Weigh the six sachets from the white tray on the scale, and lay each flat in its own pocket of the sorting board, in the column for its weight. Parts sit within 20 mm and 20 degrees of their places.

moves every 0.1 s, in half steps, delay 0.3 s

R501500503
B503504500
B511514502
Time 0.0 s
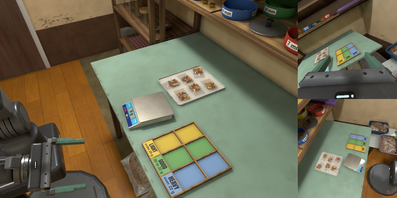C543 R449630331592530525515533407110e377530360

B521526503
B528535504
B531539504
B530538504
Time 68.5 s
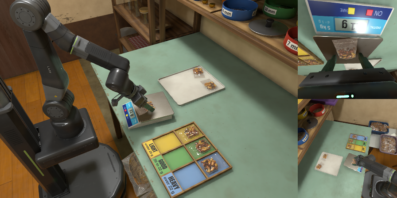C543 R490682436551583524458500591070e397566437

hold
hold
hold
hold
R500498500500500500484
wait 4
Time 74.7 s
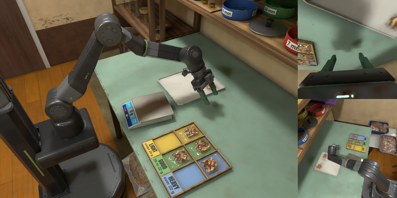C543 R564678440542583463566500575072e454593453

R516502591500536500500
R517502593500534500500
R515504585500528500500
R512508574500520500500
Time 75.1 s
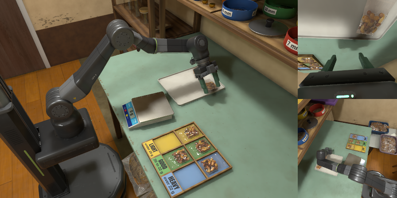C543 R569679458531582452584500554072e463605466

R507512556
R504516538500502500500
R503508518
hold
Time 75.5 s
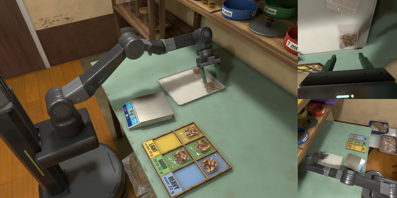C543 R572680476521583448593500537072e472626479

R498498499
hold
hold
hold
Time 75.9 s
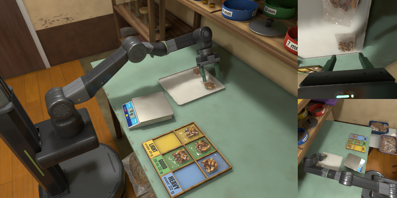C543 R573682480520583447593500537072e474633482

R497498498
hold
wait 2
R501518491500504500500
R501536487500506500500
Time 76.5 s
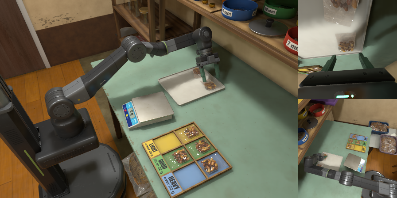C543 R573682480520583447593500537072e474632482

R499540490500504500500
R498528496
R498514499
R498504499
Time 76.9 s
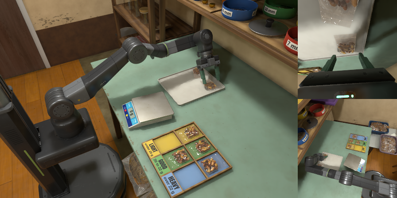C543 R573687478519583447594501534072e475635482

hold
hold
R498498499500500500482
hold
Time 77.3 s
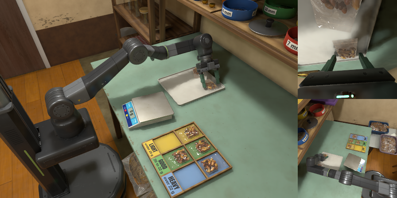C543 R573691478519583447594500534072e475635482

hold
hold
hold
hold
R493488493
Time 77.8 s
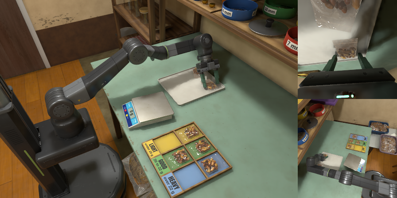C543 R573691478519583447594500534057e475635482

R487468480
R478460463501494498500
R468470442501484498500
R461480431500474500500
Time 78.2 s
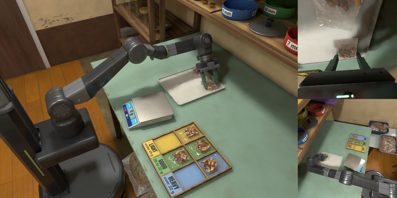C543 R572689477519582447594500534057e475634481

R458486431500468500500
R459492437500464500500
R460494444502464501500
R461494449502464501500
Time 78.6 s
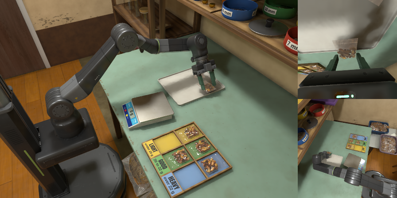C543 R566683464527582450588500548057e466612473

R462494455500464500500
R462494459500464500500
R461494464499464502500
R460494466499464502500
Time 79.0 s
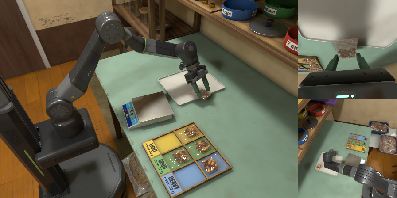C543 R557682452540583460571499570057e454595462

R461496468500464500500
R460494473502464501500
R458494476502464501500
R456494477500464500500
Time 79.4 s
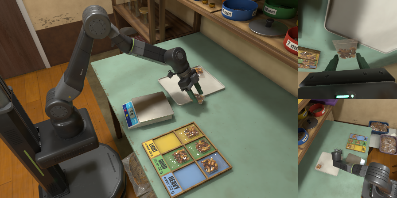C543 R549681444549583472549500587057e444585454

R454496478500464500500
R452496482500464500500
R450496485499466502500
R449494487499466502500
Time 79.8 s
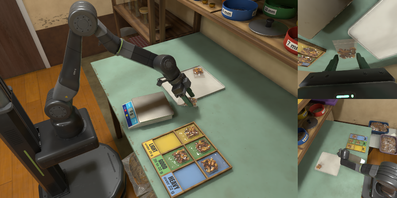C543 R540681439555583488522500597057e435579447

R449494491499466502500
R446494492499468502500
R441496496499466502500
R433494498500464500500
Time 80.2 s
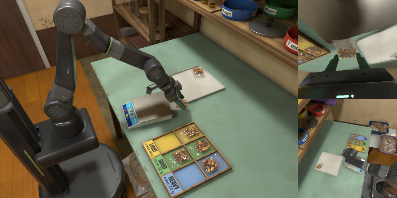C543 R529680435556583502496500600057e426574442

R422494500502464501500
R412494504501468503500
R407496505499478502500
R411498506499490502500
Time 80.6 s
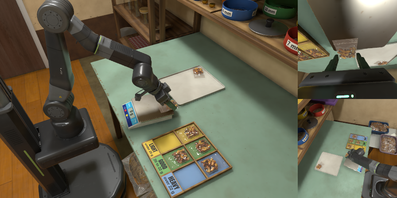C543 R515679434554583517470500595057e416570438

R426502505
R446508506
R467514503
R483514501
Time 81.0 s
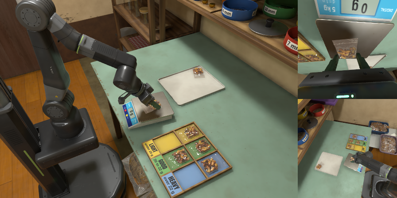C543 R496678435550583523458500591057e401567437

R494508501
hold
hold
hold
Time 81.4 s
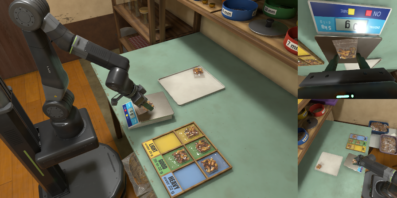C543 R490681436550583523458500591057e396566437

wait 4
R499500502501498498514
R499500502501498498513
R500500500500500500500
hold
hold
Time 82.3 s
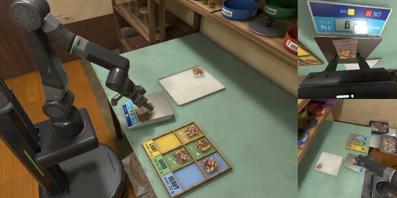C543 R490681436550583524457500590057e396566437

hold
hold
R500502500
R500504500
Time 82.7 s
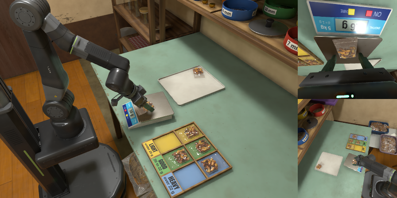C543 R490681436550583524457500590070e396566437

hold
hold
hold
hold
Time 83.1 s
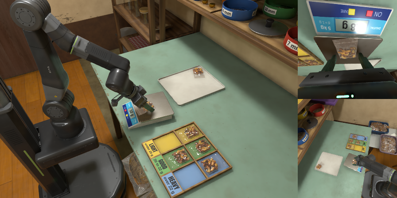C543 R490682436550583524457500590070e397566437

hold
hold
hold
hold
hold
R499498502500500500484
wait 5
R502490494
R508472484
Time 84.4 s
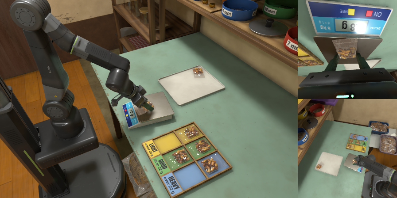C543 R490682436550583524457500590057e397566437

R519462462
R534470434
R546486416
R551496407
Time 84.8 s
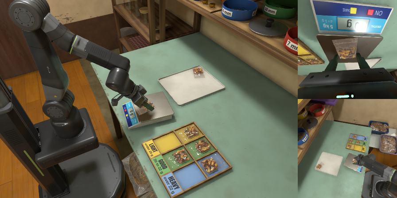C543 R491679435550583524457500590057e395566437

R552498405
R550500406497500501500
R546508411
R542522418
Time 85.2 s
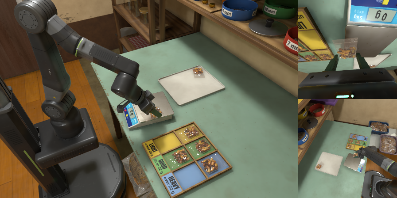C543 R500675417550583524457499590057e404567432

R533534436
R520546461
R508546484
R502538497
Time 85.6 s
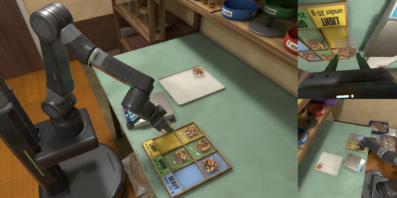C543 R511677397549584524457500590057e418572423

R499524502
hold
R497500501
hold
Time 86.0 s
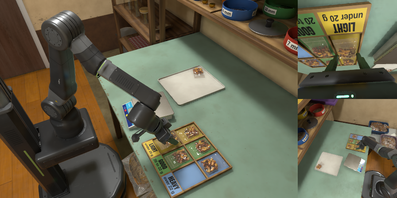C543 R514687392550584523457500590057e427576418

hold
R499498502500500500515
hold
hold
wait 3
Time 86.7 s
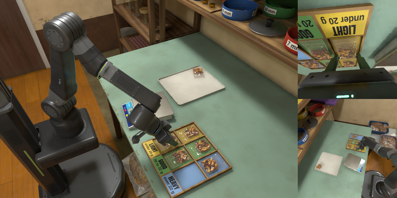C543 R514688392550584523457500590057e428576418

hold
hold
R499486502
R501462506
R514448523
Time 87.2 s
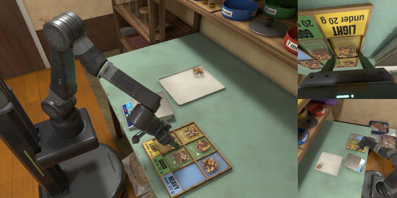C543 R514688392550584523457500590072e428576418

R533452549500496500500
R550464571500490500500
R558478581500484500500
R559490587501478498500
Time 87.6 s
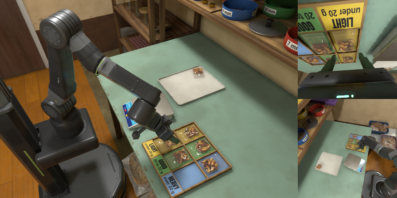C543 R515682394550584523457500590072e424575420

R557496590501474498500
R555500593501470498500
R552500594501468498500
R549500595501468498500
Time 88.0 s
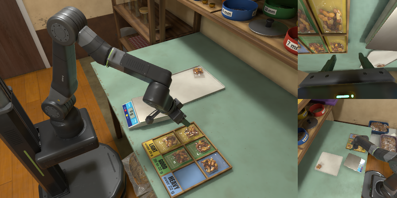C543 R528676411546584529447500585072e429576426

R546500595501466498500
R544500596501464498500
R540500598501464498500
R536500601501466498500
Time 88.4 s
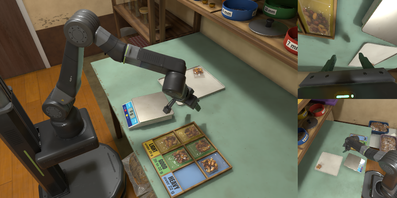C543 R540677432539583540428500570072e439581431

R533500601502466501500
R529500601502466501500
R526500601501466498500
R522498604501468498500
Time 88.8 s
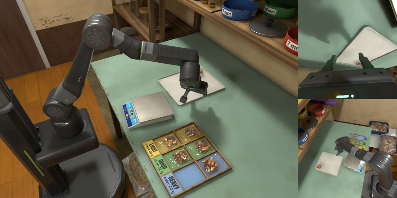C543 R549677453527583549412500548072e450588438

R519500604501470498500
R518500603503472499500
R516500602503474499500
R513502596501480498500
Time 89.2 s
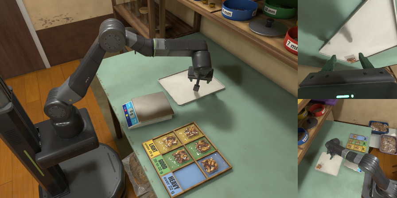C543 R556678476513583554403500523072e460597447

R511504585501486498500
R508508566500490500500
R507514549
R504512531
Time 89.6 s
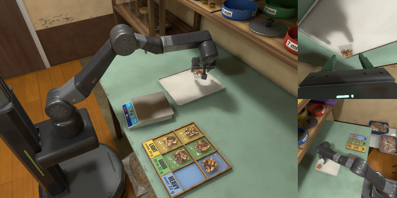C543 R560678499502583556400500504072e467608457

R500506512
hold
hold
hold
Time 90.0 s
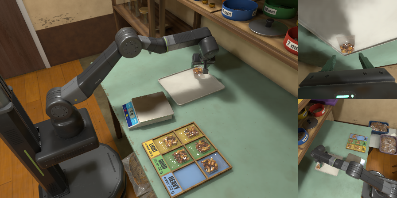C543 R562681510499583556400500499072e471614464

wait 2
R498496499
R497496498
hold
R497498501
hold
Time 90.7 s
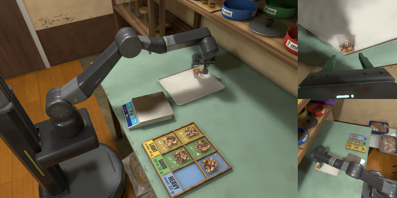C543 R562681510500583556400500500072e471614464

R497500501500500500494
R497518508
R496538514501498498500
R497544512
R497534505
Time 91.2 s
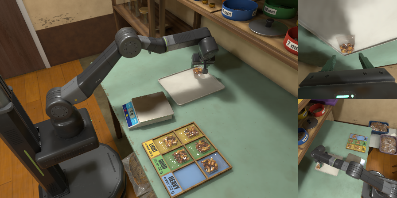C543 R561682510500583556400500500072e470614464

R497518501
R498504499
R498498499500500500500
hold
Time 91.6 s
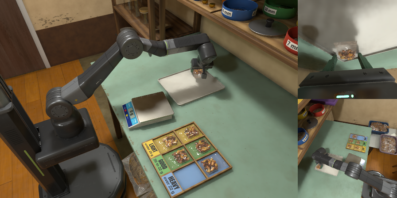C543 R561690513500582557400500499066e472617465

R498498499500500500488
hold
hold
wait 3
R497496501
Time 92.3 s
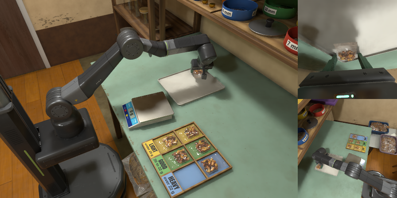C543 R561691512499582557400500499060e472617465

R497476498
R491452492
R470444472500506500500
R451454450500516500500
R437466435500524500500
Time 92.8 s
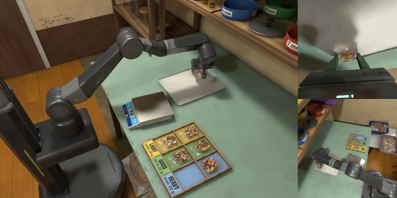C543 R561689512499582557400500499057e472616465

R433480430499530502500
R434490432499534502500
R436494433497534501500
R439494436497534501500
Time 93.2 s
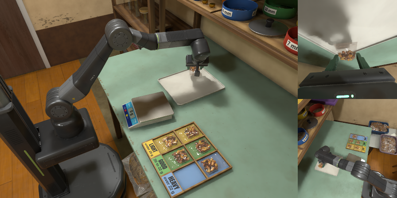C543 R552679503506582557400501510057e460600458

R441494439500534500500
R443494440500534500500
R445494442497534501500
R445494442497536501500
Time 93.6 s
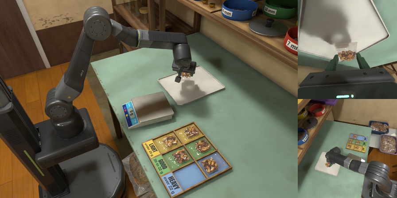C543 R538677488520583553407500536057e444584451

R443494440499536502500
R441494439499534502500
R440494438500534500500
R437492435500536500500
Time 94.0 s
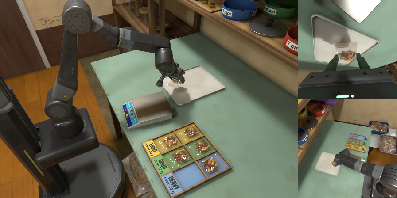C543 R526677475534583545420500560057e428575446

R433492430499534502500
R430494427499532502500
R429494425498530499500
R433498430498520499500
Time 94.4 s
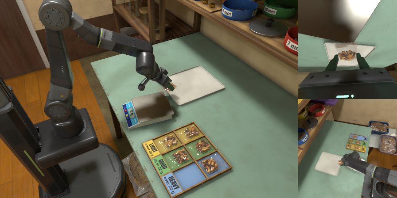C543 R512675460544583535439500579057e413569442

R438504437499508502500
R451514450
R464522463
R479526480
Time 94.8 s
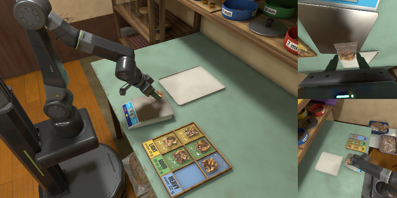C543 R497674444551583524457500590057e396566438

R493526493
R498518499
hold
hold
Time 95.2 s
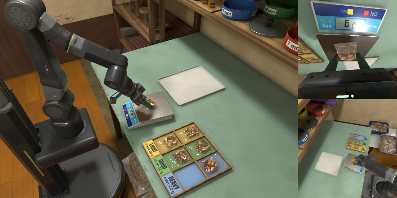C543 R489679436550583524457500590057e393566437

hold
hold
R502500501
R502500504
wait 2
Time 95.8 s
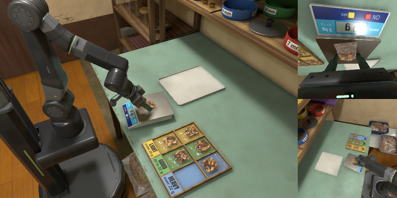C543 R489681436550583524457500590057e395566437

hold
R500498500500500500514
R500498500500500500513
hold
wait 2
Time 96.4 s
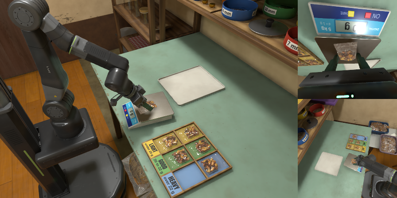C543 R489681436550583524457500590057e395566437

hold
R498502499
R498504499
R499504502
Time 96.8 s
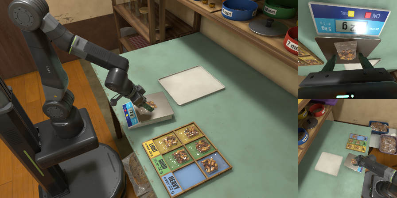C543 R489681436550583524457500590070e395566437

hold
hold
hold
hold
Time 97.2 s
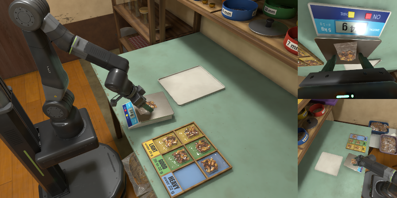C543 R489682436550583524457500590070e396566437

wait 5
R500498500500500500484
hold
hold
hold
R500492496
R505472484
R514462466
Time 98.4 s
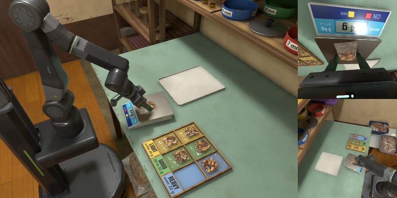C543 R489681436550583524457500590057e396566437

R528472440
R539486419
R545494410
R544498407499502497500
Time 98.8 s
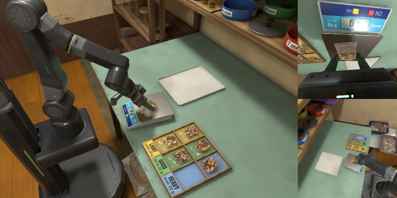C543 R491676432550583524457500590057e394566436

R544500407
R544498407
R544498407
R543500409
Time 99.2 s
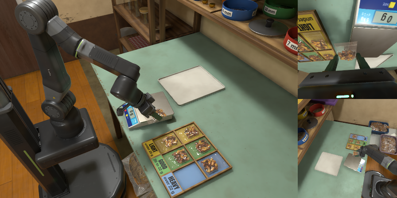C543 R500675413550583524457500590057e405568431

R543500409
R543498409
R541498408501502498500
R541500408
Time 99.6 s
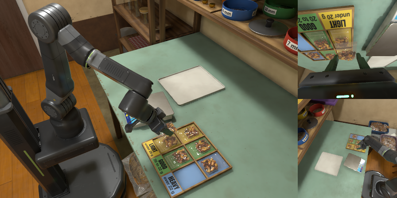C543 R510675392551583524457500590057e417572422

R543502409
R542510415
R535522425
R526534443
